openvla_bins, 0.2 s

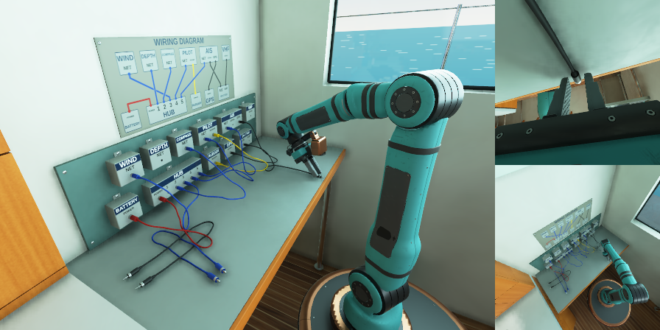R 289 32 1071, 51 86 -6, 66 -35 66, 23. Camera 531, -4 -90 -44

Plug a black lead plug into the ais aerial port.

128 129 128 128 128 128 53
